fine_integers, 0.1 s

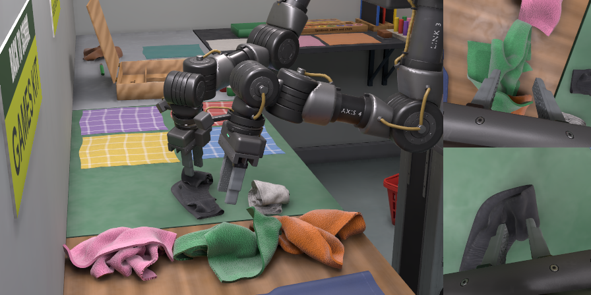R 480 -49 856, -11 -26 -96, -67 -69 26, 28. L 467 266 926, 24 1 -97, 4 -100 0, 48. Base. Camera 705 1404 1437, -18 -92 -34, -98 20 -1
48021,-4903,85641,26578,-10568,-64,2772,46670,26603,92628,-31126,-579,-3858,4850,0,0,0

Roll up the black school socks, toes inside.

47972,-4864,86549,27247,-10898,371,3272,46621,26573,92667,-31119,-579,-3870,4850,-4,0,-5
